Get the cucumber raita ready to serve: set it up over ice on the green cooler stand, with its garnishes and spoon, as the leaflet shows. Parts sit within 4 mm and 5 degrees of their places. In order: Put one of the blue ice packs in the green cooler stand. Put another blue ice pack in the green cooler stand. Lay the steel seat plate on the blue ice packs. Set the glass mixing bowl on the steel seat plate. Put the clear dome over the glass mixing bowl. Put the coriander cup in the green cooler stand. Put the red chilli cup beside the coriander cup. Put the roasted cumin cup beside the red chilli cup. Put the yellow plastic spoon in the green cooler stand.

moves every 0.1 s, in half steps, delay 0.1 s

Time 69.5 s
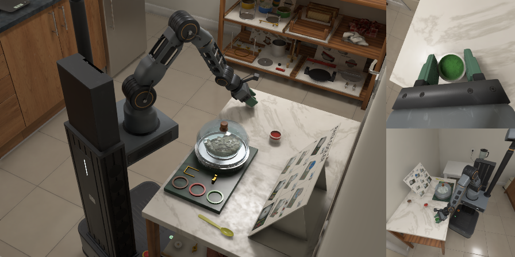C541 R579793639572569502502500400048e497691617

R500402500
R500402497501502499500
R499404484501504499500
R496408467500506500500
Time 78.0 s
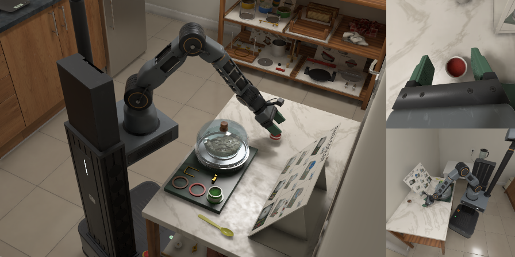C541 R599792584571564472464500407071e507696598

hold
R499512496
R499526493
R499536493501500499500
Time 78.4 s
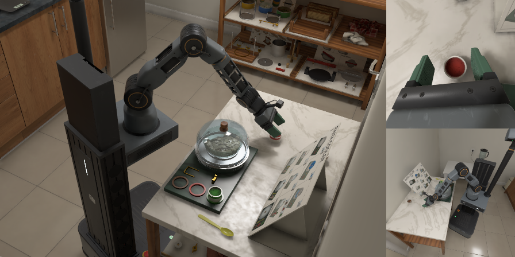C541 R599795584571564472464500407071e509697598

R499538496
R499532499
R500520500
R500508500
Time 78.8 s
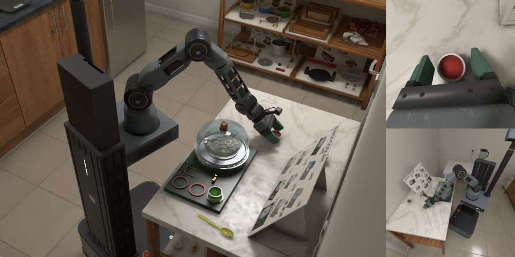C541 R599801583572564473464501407071e513701597

hold
hold
R500500500500500500460
R500500500500500500460
R500500500500500500460
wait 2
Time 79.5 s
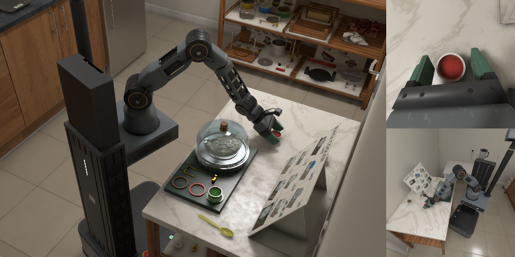C541 R599802583572564472464501407062e513701597

R500500500500500500460
R500500500500500500460
R500500500500500500490
R500500500500500500490
R500500500500500500490
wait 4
R500482500
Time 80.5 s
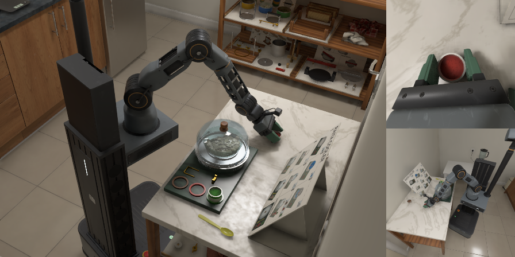C541 R599802583572564473464501407048e513701597

R499458499
R496432493500502500500
R493414482500504500500
R485410462500508500500
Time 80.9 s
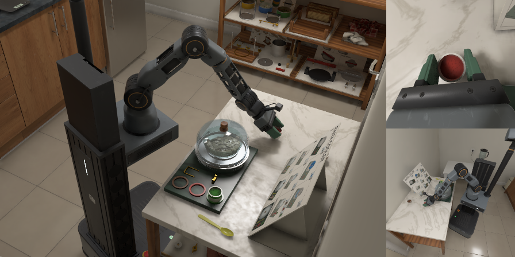C541 R598791582572564472463501407048e505694597

R475418441500514500500
R468436422500518500500
R462456408499520501500
R459474399499522501500
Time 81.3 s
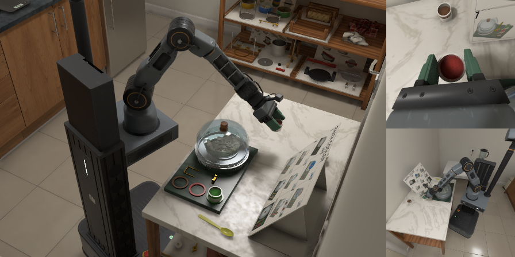C541 R592775568568564464453501412048e494686592

R458486398500524500500
R452492398500524500500
R447492401499526499500
R437490408499526499500
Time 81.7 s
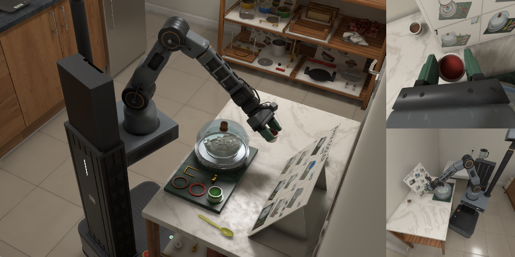C541 R582771545561564453438501421048e489685587

R430490415500526500500
R422490422499526501500
R414492430499526501500
R405490439500526500500
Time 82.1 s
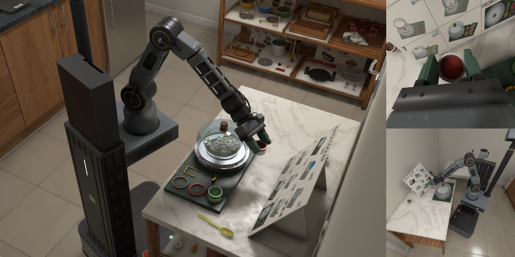C541 R566769527550564442424501435048e481682584

R400490447500526500500
R398492457500524500500
R395492466500524500500
R393498469499524501500
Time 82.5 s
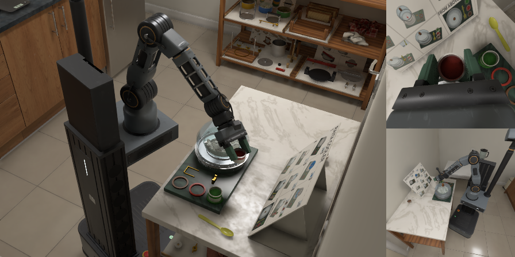C541 R543767516539564434413501450048e471678586

R394508470499524501500
R405524473501522501500
R419542479501518501500
R439556484500514500500
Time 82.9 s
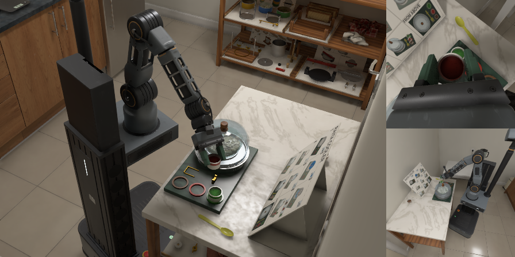C541 R521770510527564428406501465048e466678587

R458564491500510500500
R475570494
R484572496500502500500
R493564499500502500500
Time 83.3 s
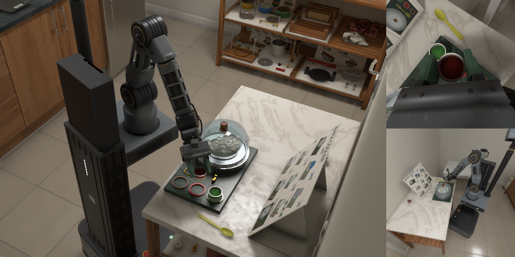C541 R513784508523564427404501471048e473681577

R499548501
R500526503
R500508500
hold
